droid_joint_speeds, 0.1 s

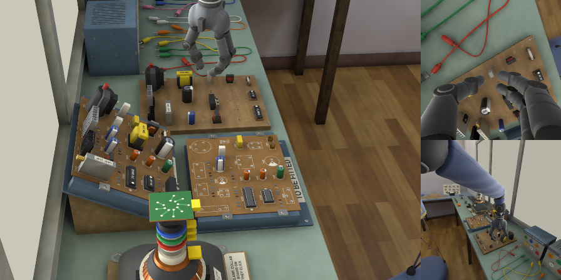R joints 111 37 -125 97 -66 13 -14, 808 -274 834, 0 0 -100, -95 31 0, 24, tips 0 -24 177, 15 23 178, -15 22 178. Torso joints 603. Base. Camera 623 946 1591, 11 -76 -64, -99 -16 3

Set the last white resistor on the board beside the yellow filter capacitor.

[-0.02, -0.01, 0.00, -0.03, 0.01, 0.00, -0.02, 0.85, 0.000, 0.028, -0.010, 0.000, 0.000, 0.000, 0.000, 0.000, 0.000, -0.001, 0.000, 0.000, 0.00]
